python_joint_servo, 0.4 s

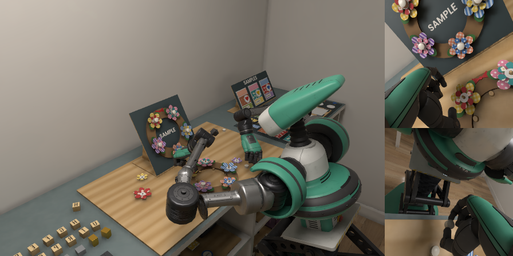R joints 113 45 -83 122 133 -85 -72, 326 -58 55, 0 0 -100, -86 50 0, 6, tips 18 31 106, 18 61 108, 6 43 71, -10 41 63, -21 40 57. L joints 115 63 -84 129 64 -85 71, 520 174 65, 2 0 -100, -100 -9 -2, 29, tips 16 -16 107, 16 -77 108, 7 -44 74, -10 -40 66, -21 -39 59. Torso joints 110. Base. Camera -261 983 829, 60 -66 -45, -75 -67 -2
right.servo_j([1.966, 0.790, -1.454, 2.131, 2.319, -1.484, -1.254])
right.gripper.move(0.006)
right.move_thumb(0.018, 0.031, 0.106)
right.move_index(0.018, 0.061, 0.108)
right.move_middle(0.006, 0.043, 0.071)
right.move_ring(-0.010, 0.041, 0.063)
right.move_little(-0.021, 0.040, 0.057)
left.servo_j([2.013, 1.098, -1.468, 2.255, 1.117, -1.484, 1.246])
left.gripper.move(0.029)
left.move_thumb(0.016, -0.016, 0.107)
left.move_index(0.016, -0.077, 0.108)
left.move_middle(0.007, -0.044, 0.074)
left.move_ring(-0.010, -0.040, 0.066)
left.move_little(-0.021, -0.039, 0.059)
torso.move(0.110)
base.move(0.000, 0.000, 0.000)

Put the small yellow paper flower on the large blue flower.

right.servo_j([2.001, 0.525, -1.476, 1.958, 2.309, -1.420, -1.186])
right.gripper.move(0.005)
right.move_thumb(0.018, 0.032, 0.105)
right.move_index(0.018, 0.059, 0.107)
left.servo_j([2.000, 1.355, -1.431, 2.187, 1.239, -1.305, 0.853])
left.move_index(0.016, -0.078, 0.108)
left.move_little(-0.021, -0.040, 0.058)
